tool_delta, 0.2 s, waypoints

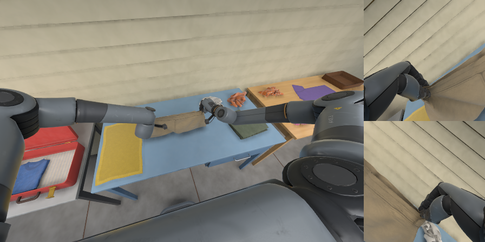R 130 575 553, -18 89 42, -35 -46 82, 0, tips 14 41 123, 24 48 124, 6 53 125, -13 48 121. L -183 569 473, -8 91 40, 20 41 -89, 0, tips 16 -36 125, 24 -51 125, 6 -51 126, -13 -48 120. Base. Head -14 52. Camera 1686, 0 78 62, 100 0 0

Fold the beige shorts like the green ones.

R501487504501501499500t506526487i499485493m500491496r500501499 L500514504t505464484i498520491m500512494r500500500 B500500500
